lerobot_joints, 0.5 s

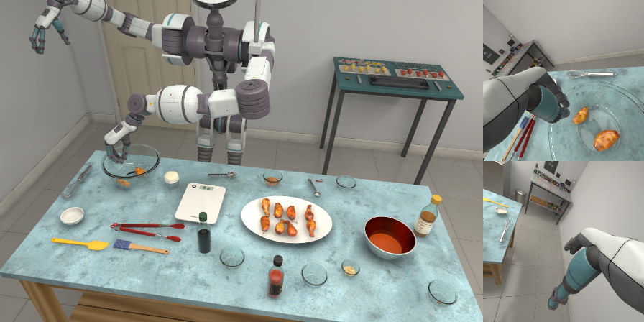R joints 111 131 -67 116 94 -86 5, 191 -740 449, 1 0 -100, 94 -34 1, 119, tips 21 -14 152, 30 130 154, 6 130 155. L joints 99 11 -101 105 55 -58 62, 559 -259 160, -1 0 -100, -72 69 1, 0, tips 22 -47 153, 30 -66 155, 6 -64 155. Torso joints 561. Base. Camera 1605 469 1060, -78 -16 -61, -22 97 3
{"right_j1.pos": 111.0, "right_j2.pos": 130.8, "right_j3.pos": -66.6, "right_j4.pos": 115.9, "right_j5.pos": 94.4, "right_j6.pos": -85.6, "right_j7.pos": 4.6, "right_grip.pos": 100, "right_thumb_x.pos": 21.3, "right_thumb_y.pos": -13.7, "right_thumb_z.pos": 151.9, "right_index_x.pos": 29.9, "right_index_y.pos": 129.6, "right_index_z.pos": 153.6, "right_middle_x.pos": 5.8, "right_middle_y.pos": 130.3, "right_middle_z.pos": 154.5, "left_j1.pos": 98.6, "left_j2.pos": 11.3, "left_j3.pos": -101.1, "left_j4.pos": 104.9, "left_j5.pos": 54.9, "left_j6.pos": -58.1, "left_j7.pos": 62.3, "left_grip.pos": 0, "left_thumb_x.pos": 21.8, "left_thumb_y.pos": -46.8, "left_thumb_z.pos": 153.5, "left_index_x.pos": 29.9, "left_index_y.pos": -66.2, "left_index_z.pos": 155.4, "left_middle_x.pos": 5.6, "left_middle_y.pos": -64.4, "left_middle_z.pos": 155.0, "t1.pos": 561.0, "forward.pos": 0.0, "left.pos": 0.0, "turn_left.pos": 0.0}

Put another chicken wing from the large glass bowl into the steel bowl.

{"right_j1.pos": 111.0, "right_j2.pos": 130.8, "right_j3.pos": -66.6, "right_j4.pos": 115.9, "right_j5.pos": 94.4, "right_j6.pos": -85.6, "right_j7.pos": 4.6, "right_grip.pos": 100, "right_thumb_x.pos": 21.2, "right_thumb_y.pos": -13.5, "right_thumb_z.pos": 151.9, "right_index_x.pos": 30.0, "right_index_y.pos": 129.5, "right_index_z.pos": 153.6, "right_middle_x.pos": 5.7, "right_middle_y.pos": 130.2, "right_middle_z.pos": 154.5, "left_j1.pos": 96.9, "left_j2.pos": 12.2, "left_j3.pos": -101.7, "left_j4.pos": 109.3, "left_j5.pos": 50.4, "left_j6.pos": -61.1, "left_j7.pos": 67.8, "left_grip.pos": 24, "left_thumb_x.pos": 21.7, "left_thumb_y.pos": -31.5, "left_thumb_z.pos": 153.4, "left_index_x.pos": 29.9, "left_index_y.pos": -84.0, "left_index_z.pos": 154.3, "left_middle_x.pos": 5.6, "left_middle_y.pos": -83.7, "left_middle_z.pos": 154.6, "t1.pos": 561.0, "forward.pos": 0.0, "left.pos": -0.1, "turn_left.pos": 0.0}
